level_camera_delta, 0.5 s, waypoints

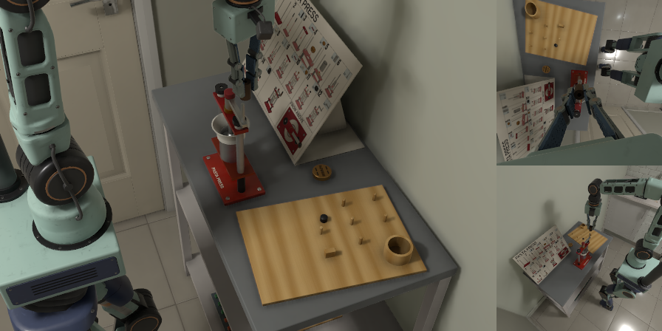R -15 739 961, 0 100 2, -76 1 -65, 20. Base. Camera 1089, -1 71 71, 100 1 0

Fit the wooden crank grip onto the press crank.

R496514506500500500490 B500500500
